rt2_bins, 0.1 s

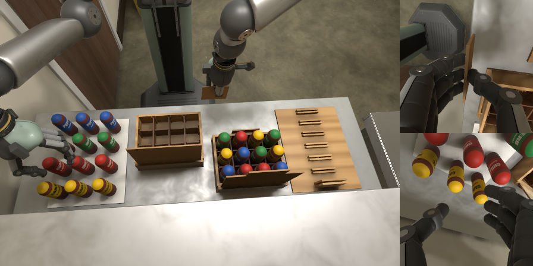R 649 -273 213, 22 18 -96, -59 81 1, 48, tips 0 -33 145, 23 32 146, 0 32 146, -23 32 146. L 399 166 127, -14 -5 -99, 99 -2 -14, 0, tips 0 8 145, 23 -7 146, 0 -7 147, -23 -7 146. Base. Camera 832 68 769, -39 4 -92, 8 100 1

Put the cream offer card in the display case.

0 128 128 128 128 128 128 159 128 128 128 128 128 128 128 128 128 128 128 128 129 109 127 128 128 128 255 128 128 128 128 128 128 128 128 128 128 128 128 128 128 128
